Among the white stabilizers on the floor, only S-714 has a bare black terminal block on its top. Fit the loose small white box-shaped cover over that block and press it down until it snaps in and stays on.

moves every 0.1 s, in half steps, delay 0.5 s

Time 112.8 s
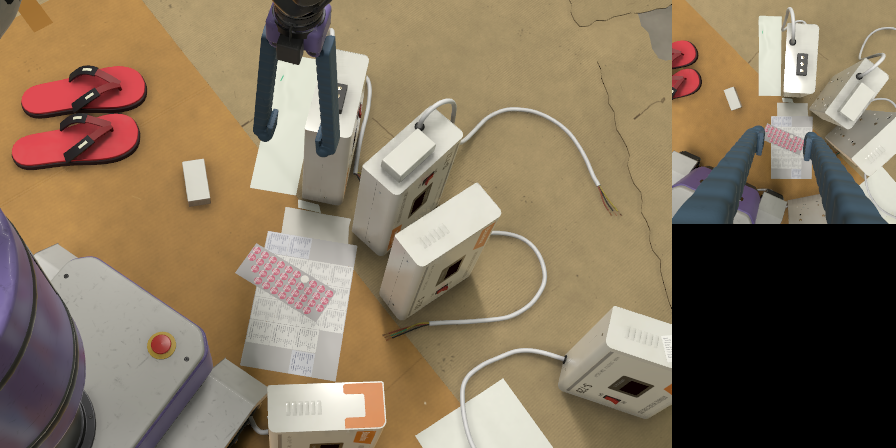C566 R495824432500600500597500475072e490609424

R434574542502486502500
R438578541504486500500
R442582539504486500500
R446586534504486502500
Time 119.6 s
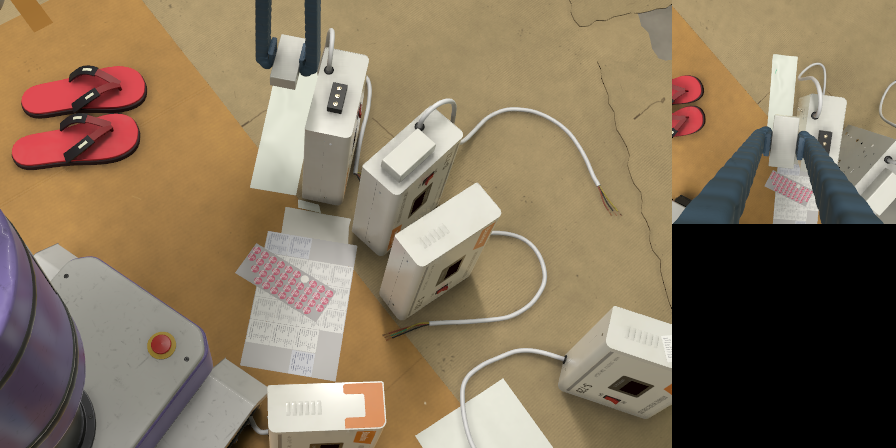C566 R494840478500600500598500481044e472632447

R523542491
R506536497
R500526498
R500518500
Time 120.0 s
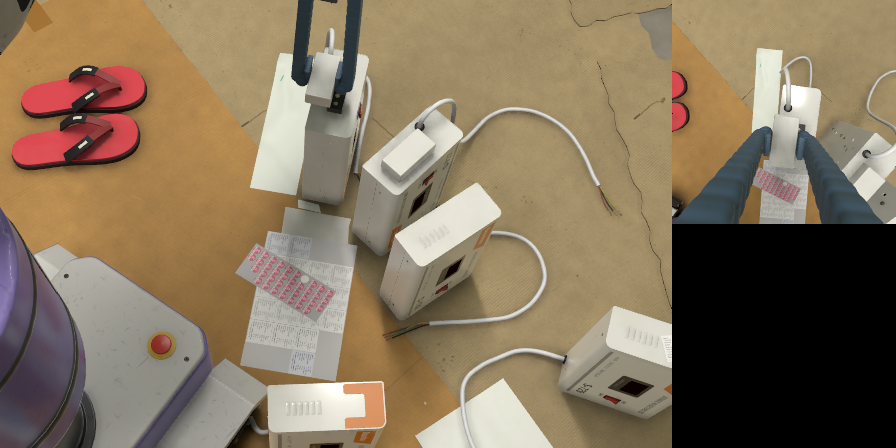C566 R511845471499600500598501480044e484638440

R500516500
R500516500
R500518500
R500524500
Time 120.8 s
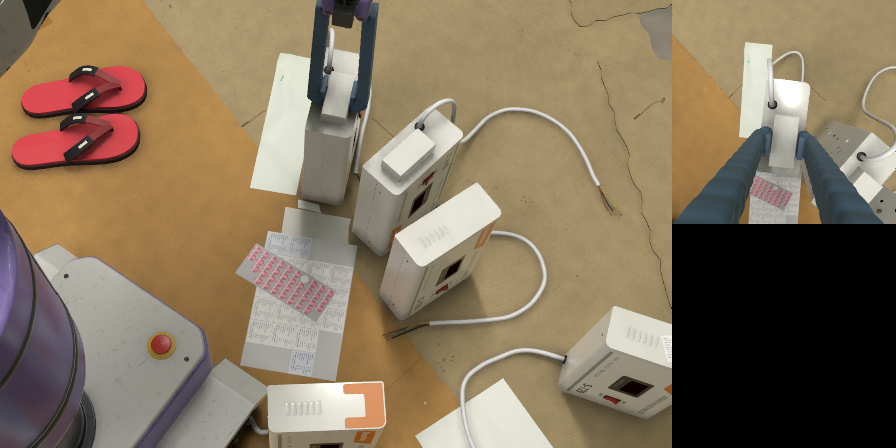C566 R516855470500600500598500480044e489650438

R500516500
hold
hold
R500508500
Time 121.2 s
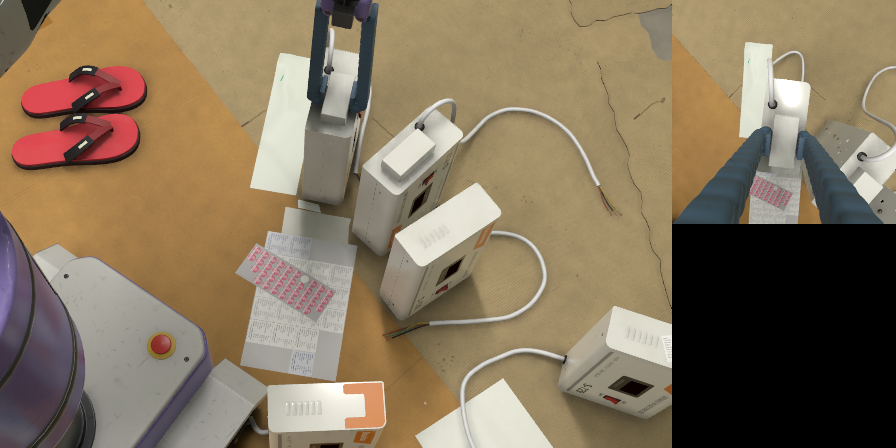C566 R516856470500600500598500480044e489650438

R500502498
R500498498
R500496498
hold
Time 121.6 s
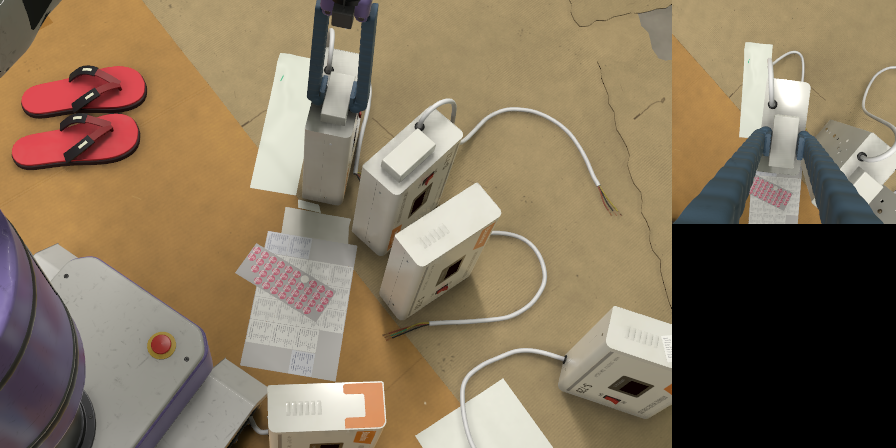C566 R516856470500600500598500480044e489650438

hold
R500498498
R500502498500500500527
hold
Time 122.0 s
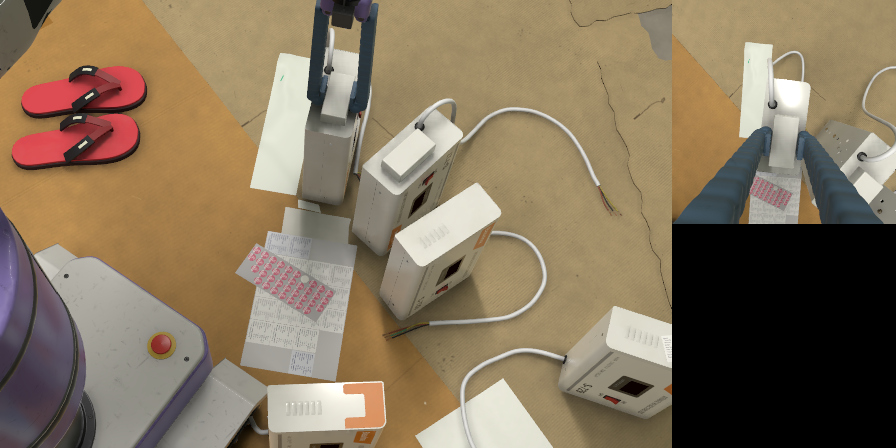C566 R516856470500600500598500480044e489649438

hold
hold
R498498500
R500482500
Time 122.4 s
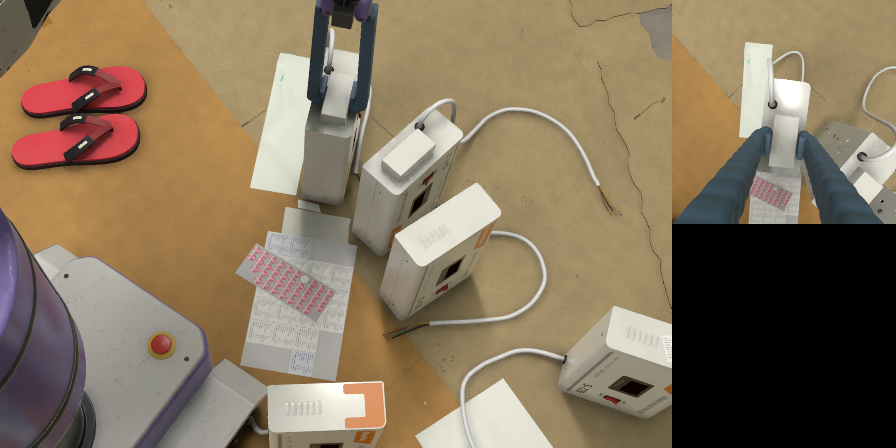C566 R516856470500600500598500480044e489649438

R500462500
R500438500
R498424498
R500418500
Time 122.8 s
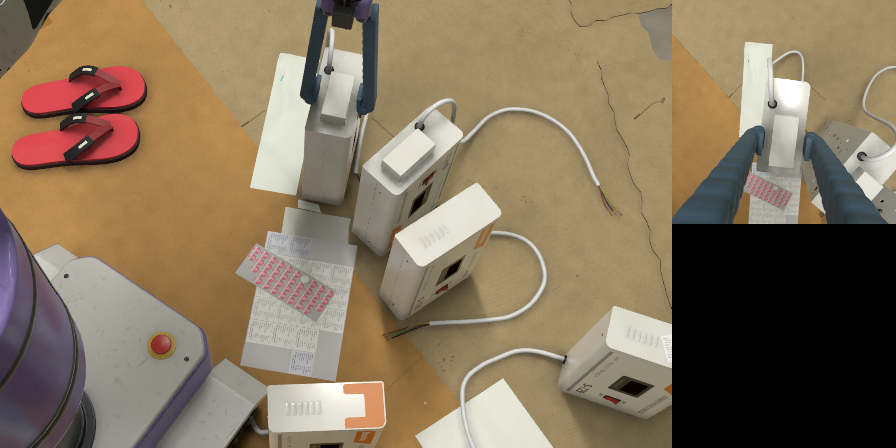C566 R516856469500600500598500480072e489649438

R500420500
R500434498
R498452498
R500476500
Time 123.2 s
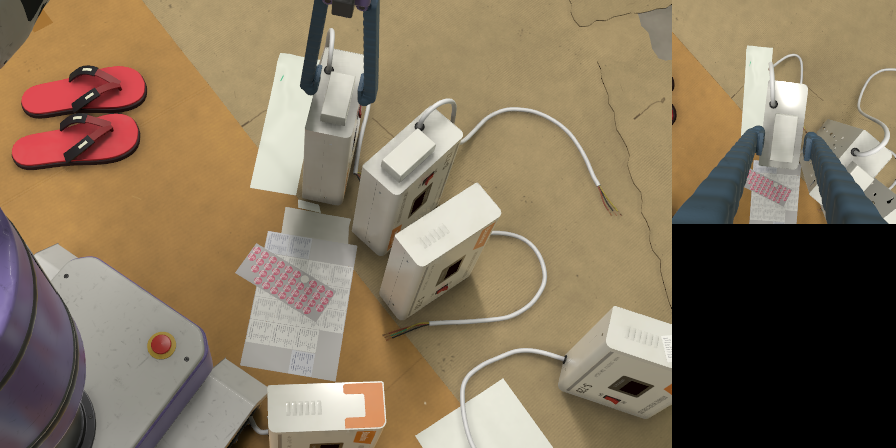C566 R516844469501600501598500480072e488638437

hold
hold
hold
hold
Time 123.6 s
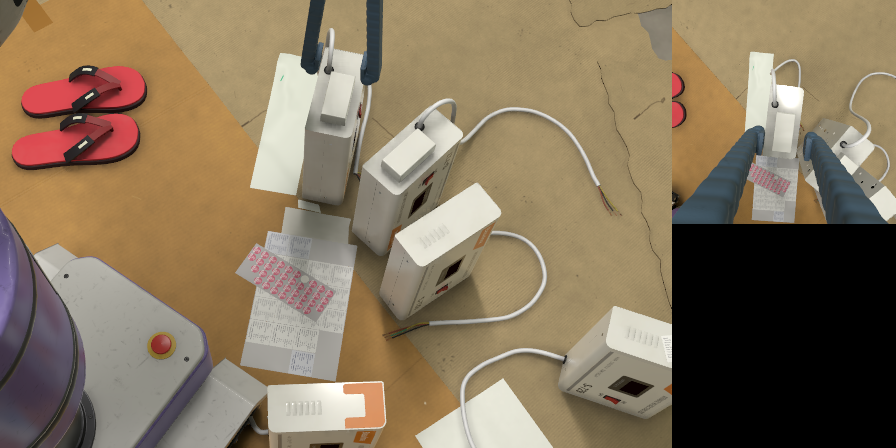C566 R516830469501600501598499480072e486626435

hold
hold
hold
hold
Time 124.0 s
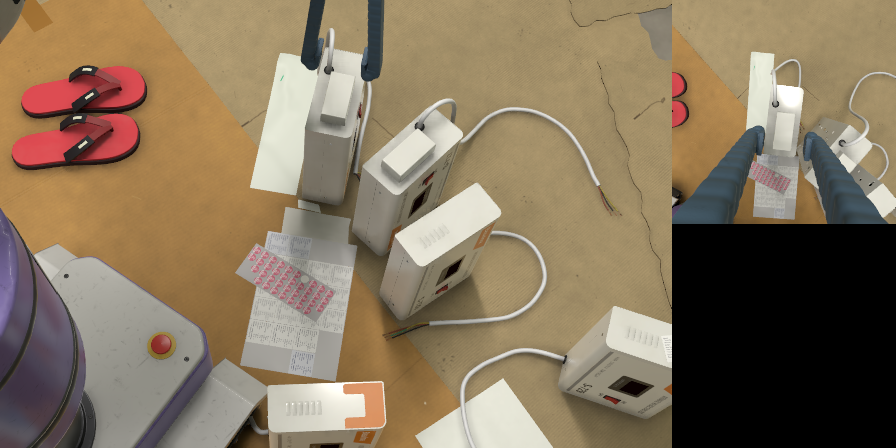C566 R516828469500600500598500480072e486624434

hold
hold
hold
hold
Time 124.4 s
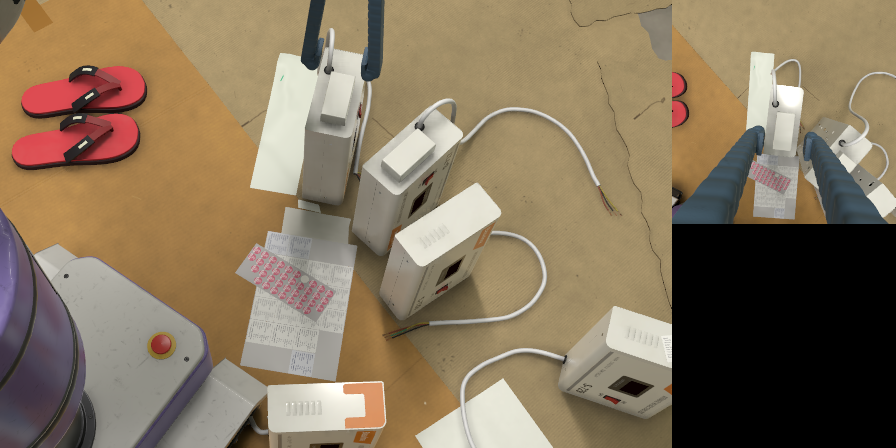C566 R516828470500600500598500480072e486624434

hold
hold
hold
hold
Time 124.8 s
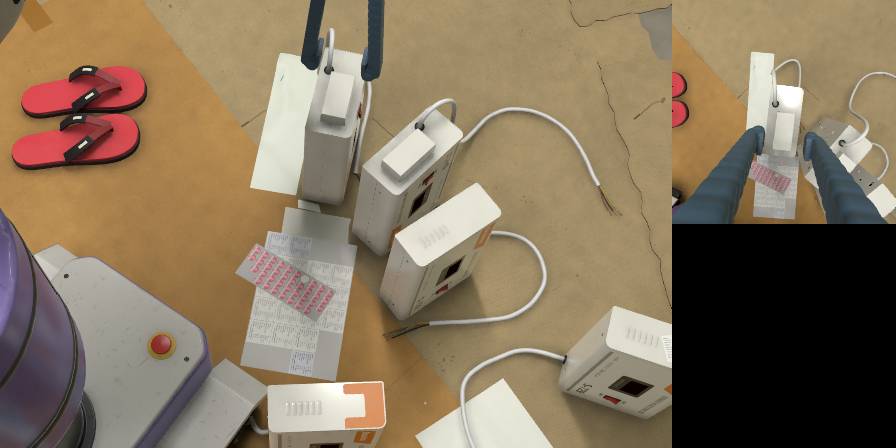C566 R516828470500600500598500480072e486624434

done
